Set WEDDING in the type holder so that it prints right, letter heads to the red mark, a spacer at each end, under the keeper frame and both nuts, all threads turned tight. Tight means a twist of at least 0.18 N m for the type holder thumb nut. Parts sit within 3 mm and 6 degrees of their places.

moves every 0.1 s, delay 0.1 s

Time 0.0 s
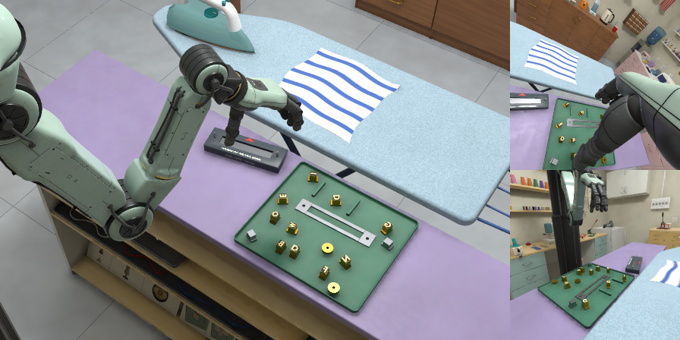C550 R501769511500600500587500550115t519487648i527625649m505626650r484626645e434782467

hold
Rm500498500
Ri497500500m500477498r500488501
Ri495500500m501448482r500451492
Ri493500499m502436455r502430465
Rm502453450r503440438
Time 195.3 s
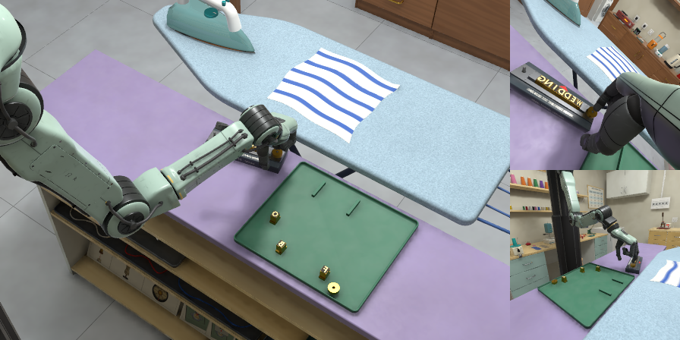C550 R510833551500600500542500591034t520520648i520592650m507553589r487549580e433781470

R509497520500503500500
R506498512
R503499503
hold
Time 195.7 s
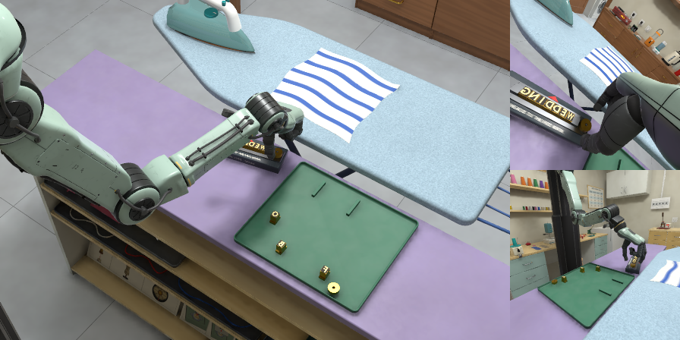C550 R513832557500600500544500590034t520520648i520593650m507553589r487549580e436779474

hold
R501497492501504498500t500502500i500498500
R504494483503507496500t500505500i500495500
R506492474505510494500i500495500
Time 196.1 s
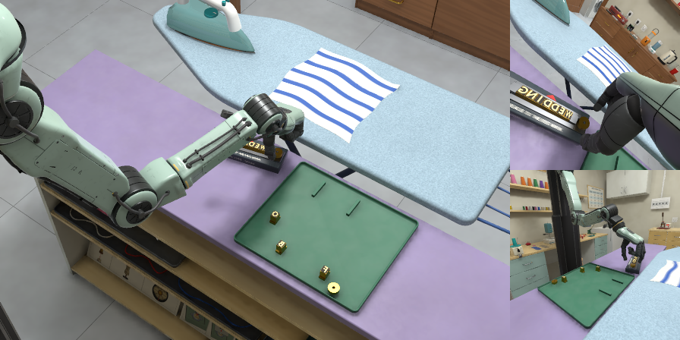C550 R514831553503600502549497587032t520521649i520591650m507553589r487549580e433781471

R508490468506513492500t500504500i500495500
R509489464507514492500t500504500i500496500
R510489462508515492500t500501500
R510491461507516493500t500507499i500492498m500500498r500500498
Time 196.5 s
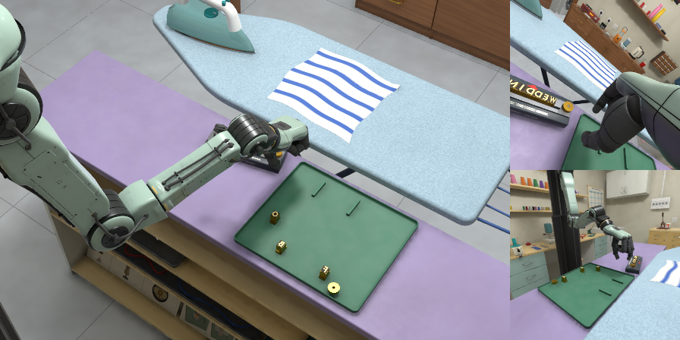C550 R518826538516598511565481574024t520526649i520586650m507553589r487549580e421786460

R511492460506517494500t499501500i499499500m501500500r500499500
R512493459506517496500t500503499i500495499r500500499
R512494457506518497500t500498501i500503501m500500502r500500501
R513496456505518498500
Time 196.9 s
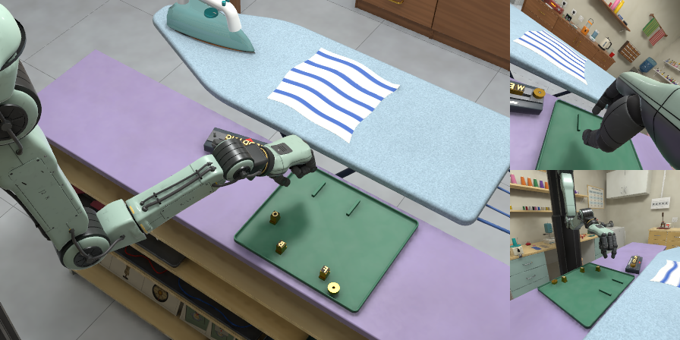C550 R523822520526595515580470552020t520529648i520582650m508552589r487548579e411788452

R514498456503518499500
R514500456502519501500
R514501455502519502500i499500500
R514502455501519503500
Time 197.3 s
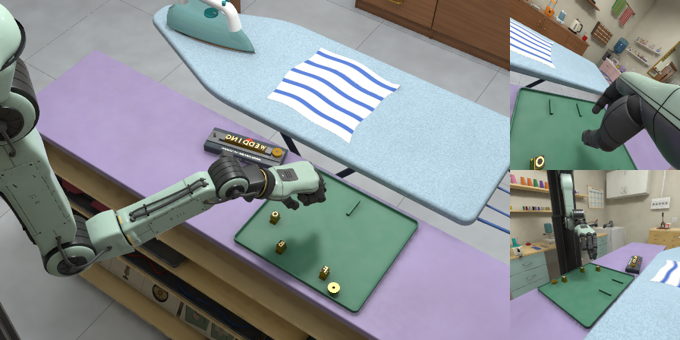C550 R529822500529595513591469527023t520527649i520585650m508553590r487548580e407789450

R515504457501519505500
R515506458501518506500
R514507460500517508500
R514508461499517510500
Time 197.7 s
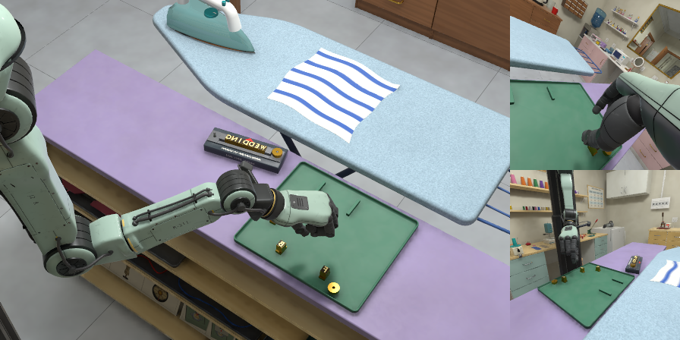C550 R535824481522597508597478501023t520527649i520585650m508553590r487548580e410789450

R514510463498516510500
R514511464497515511500
R513511466497515511500
R512513471497513510500
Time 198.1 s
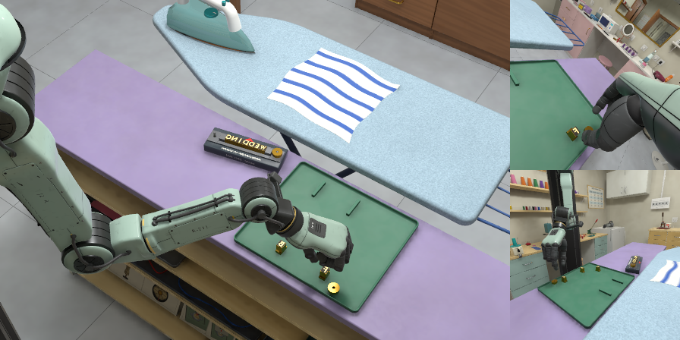C550 R540829465508600503597493478023t520527649i520585650m508553590r487548580e421787451

R509516476497510508500
R505518486498506504500
R502519495
R500513500
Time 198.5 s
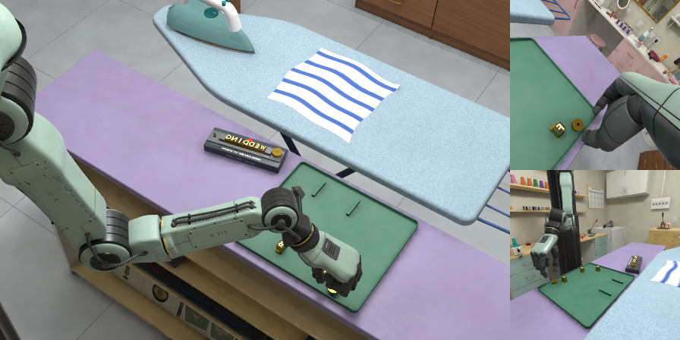C550 R542837458500600500595500469023t520527649i520585650m508553590r487548580e427786451

hold
hold
hold
R500505502
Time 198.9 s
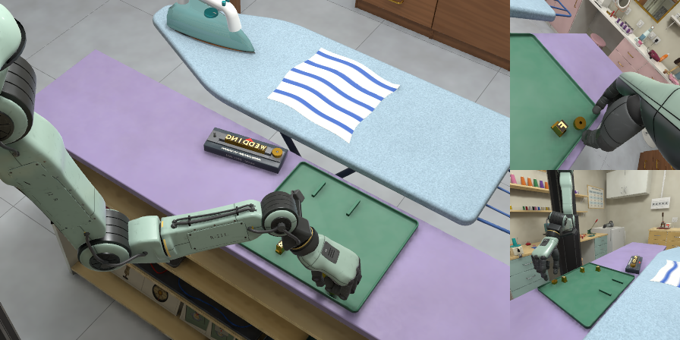C550 R542838458500600500595500469023t520527649i520585650m508553590r487548580e426786451

R500510505
R501512505
R501512505
R501511505500501501500
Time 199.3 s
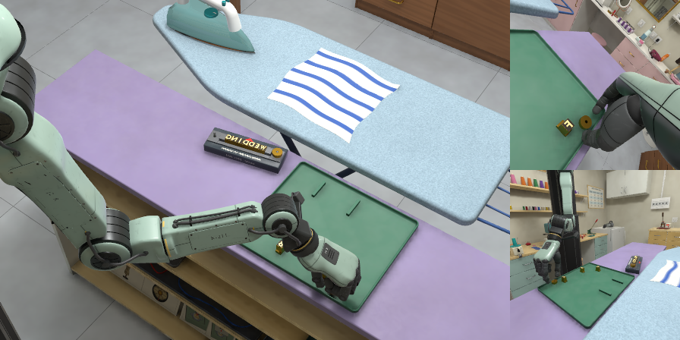C550 R542843460500600500595500469023t520527649i520585650m508553590r487548580e427786452

R501509504
R500509502500500500500t502501500
Rt503505500i501495500
Rt503508500i501492500
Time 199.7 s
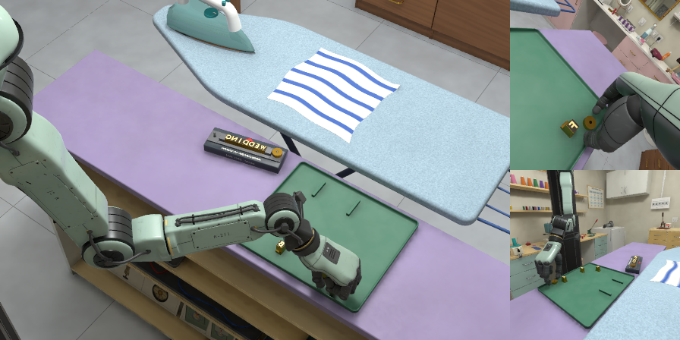C550 R543843461499600500595501468022t516527649i520584650m508553590r487548580e428785452

Rt503512500i501489500
Rt504513500i501494500
Rt503513500i500496500
Rt502502499i501494498m500500499
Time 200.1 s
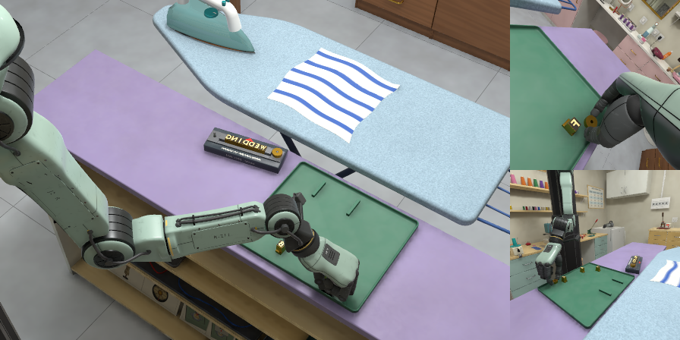C550 R542845461499600500595501468010t518535650i521576651m508553590r487548580e428785452

Rt501505497i501492497m500500496r500500497
Rt501511497i502486497r500500496
Rt501513497m500500496
Rt501514497i502487497m500500496r500500497
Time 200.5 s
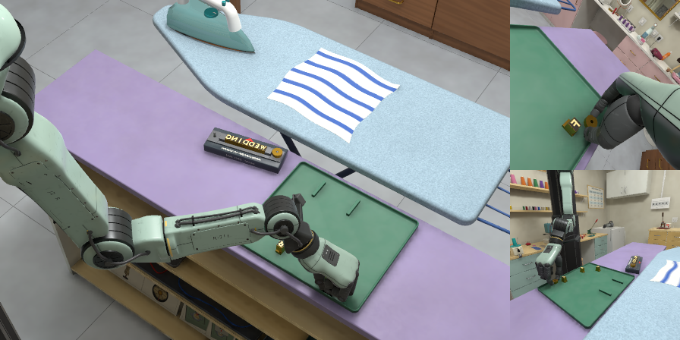C550 R543845461500600500595500468010t519534649i521573651m508553586r487548576e428785452

Rt501516496i502486496m500500496r500500497
Rt501517496m500500496r500500497
Ri502484495m500500496r500501497
R499494500t501518495i503483494r500501497
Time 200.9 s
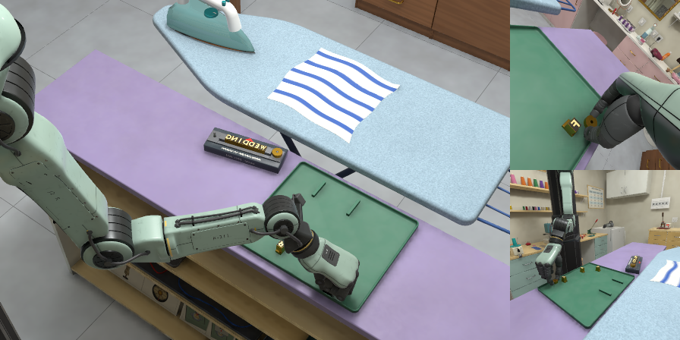C550 R543845461500600500595500468010t519534649i521573651m508553581r487549572e428785452

R500483500t501519495i503482494m500501497
R499473503500498499500t501515496i502486496m500501497r500501497
R494469509501495498500t501511497i502490497m500501497
R487474517502491496500i502489497r500501498
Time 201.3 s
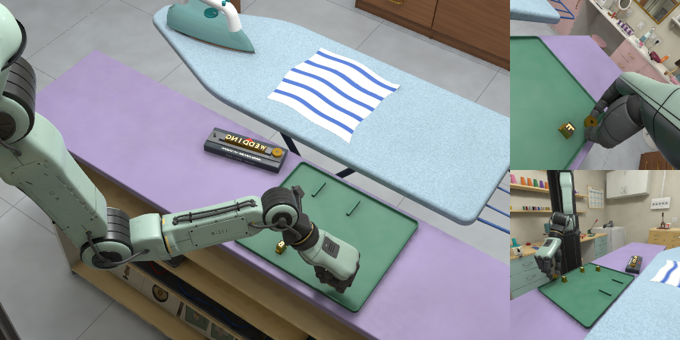C550 R541835463502600500596498472010t518535649i521573651m508554577r487550569e425786452

R482482524502487494500t501513497i502487496r500502499
R479488529502485493500t501515496i502485495
R479489531502484492500t502517496i503483495
R479490531502484491500t502519495i503482494
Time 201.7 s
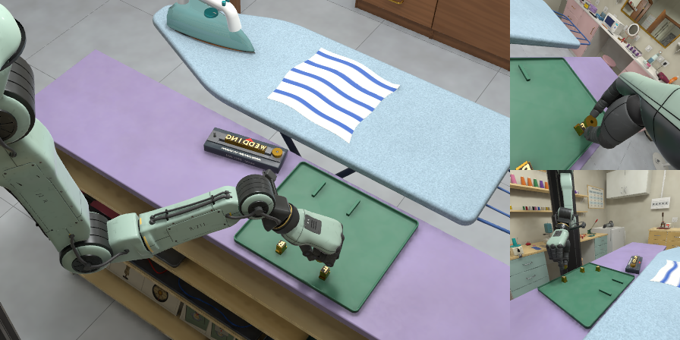C550 R533828475512599504599488493010t518534649i521573651m508554576r487552568e413788450

R479490531501483492500t502521494i503480493
R478491532501483493500t502520494
R478492533501483493500r500500499
R478493533500483493500
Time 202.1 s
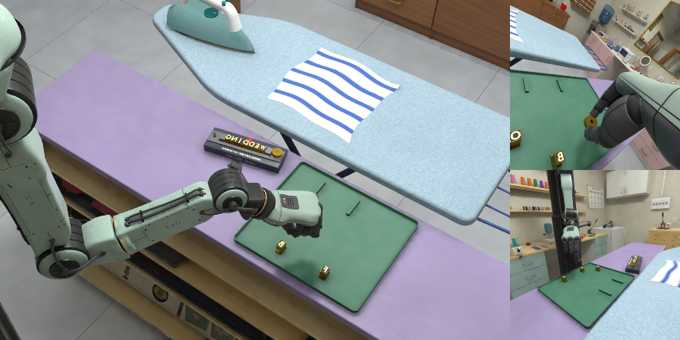C550 R524824490522597509596476518010t518535649i521573651m508554576r487552568e403789448

R478494534499482494500
R477496535499482496500
R477497535499482497500
R477499535499481498500
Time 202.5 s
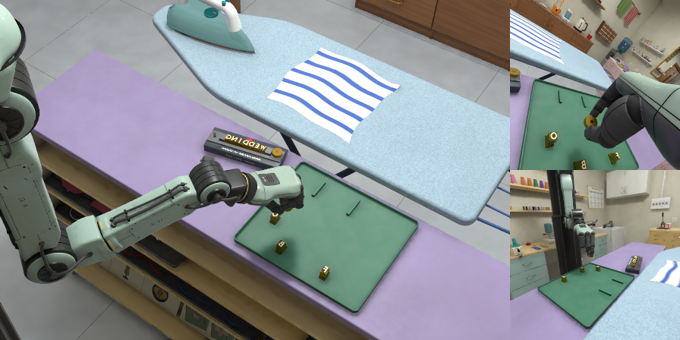C550 R515822505527596512585471543010t518535649i521573651m508554576r487552567e398789446

R478499535499481498500
R478499535499482499500
R478500536499482499500
R478501536498481499500
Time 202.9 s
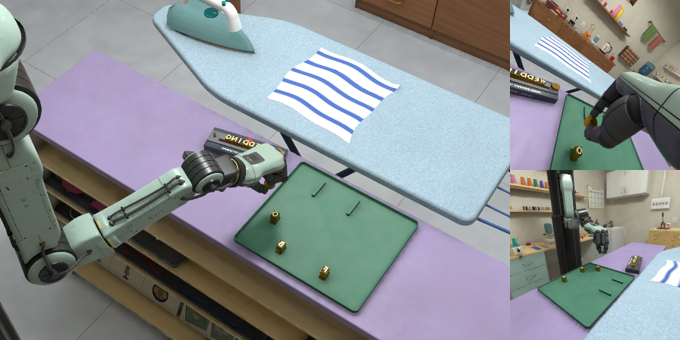C550 R505821521526595517569470566010t518535649i521573651m508554576r487552567e399789446

R477502536497481500500
R478501536497481500500
R479501536497482500500
R479502535496482501500
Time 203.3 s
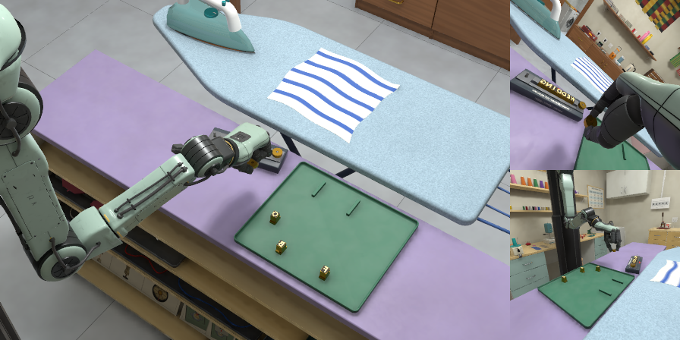C550 R495822537522596518548473584010t518535649i521573651m508554576r487552567e404789449

R479503535495482502500
R479503535494482503500
R480503535493483503500
R481504534493483504500
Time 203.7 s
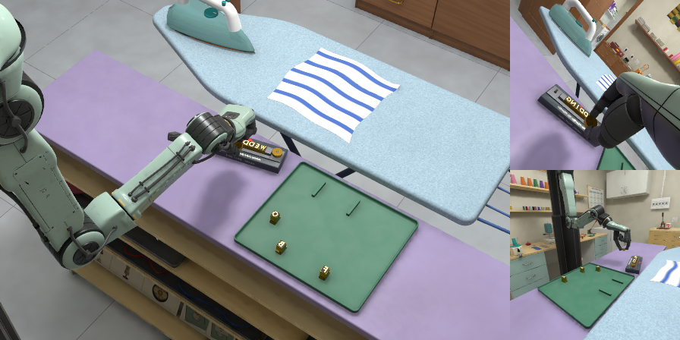C550 R486823552515598513524483596010t518535649i521573651m508554576r487552567e412788457

R481504533493483505500
R481504532493484505500
R482504532493484505500
R483505530494485505500
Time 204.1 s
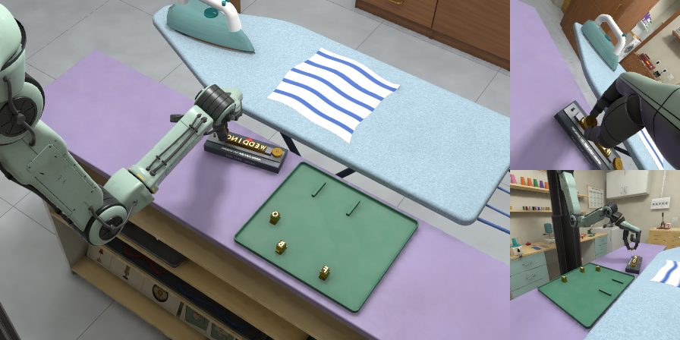C550 R477826566506600505500495600010t518535649i521573651m508554576r487552567e422784470

R486508526495487505500
R490513517497491504500
R496518507
R499516501
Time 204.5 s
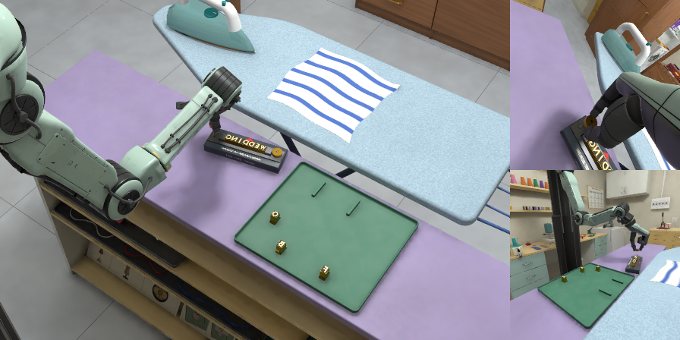C550 R472832574500600499487501599010t518535649i521573651m508554576r487552567e427781479

R500507499
Rt502517496i502482494m500500499
R500500500t502511497i502488496
Rt501509498i501489497
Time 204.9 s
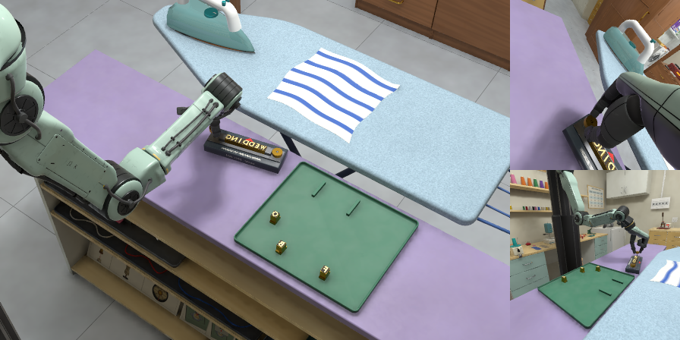C550 R472833574500600500487500599010t518535649i521573651m508554576r487552567e427781478

R500501500t501510498i502490497
R500502500500499500500
R500503500
R500503500
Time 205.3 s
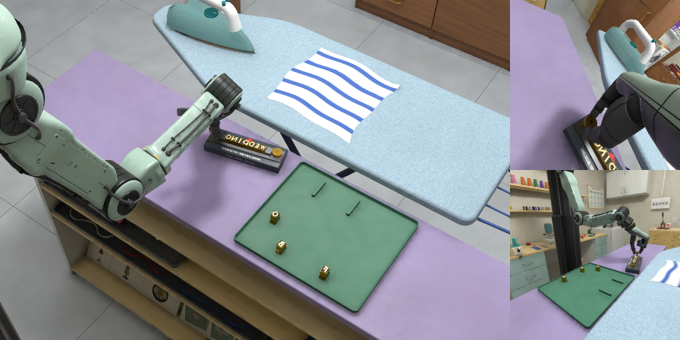C550 R472834574500600500486500599011t518534649i522573651m508554575r487552567e427781478

R500503500
R500503499
R500503499
R500504500
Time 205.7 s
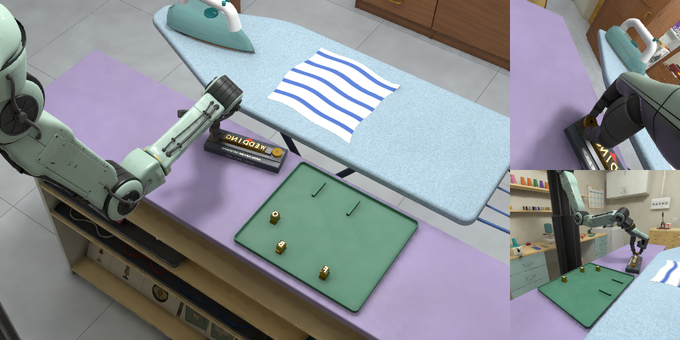C550 R472836574500600500486500599011t518534649i522573651m508554575r487552567e427781478

R500504500
R500504500
R500503500
hold
